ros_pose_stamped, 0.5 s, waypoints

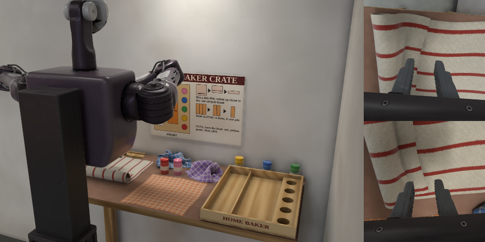R 428 121 96, 0 0 -100, 100 -2 0, 28. L 430 320 96, 0 0 -100, 100 -2 0, 28. Base. Camera -828 -661 672, 89 35 -28, 37 -93 0
right_pose: {position: {x: 0.4283, y: 0.1208, z: 0.0964}, orientation: {x: 0.713, y: 0.701, z: -0.001, w: 0.002}}
right_gripper: {position: 0.0280}
left_pose: {position: {x: 0.4304, y: 0.3203, z: 0.0964}, orientation: {x: -0.712, y: -0.702, z: 0.001, w: 0.000}}
left_gripper: {position: 0.0281}
base: {forward: 0.0000, left: 0.0000, turn_left: 0.000}

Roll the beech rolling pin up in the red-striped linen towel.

right_pose: {position: {x: 0.4278, y: 0.1163, z: 0.0977}, orientation: {x: 0.713, y: 0.701, z: 0.000, w: 0.002}}
left_pose: {position: {x: 0.4303, y: 0.3191, z: 0.0977}, orientation: {x: -0.713, y: -0.702, z: -0.001, w: -0.002}}
left_gripper: {position: 0.0571}
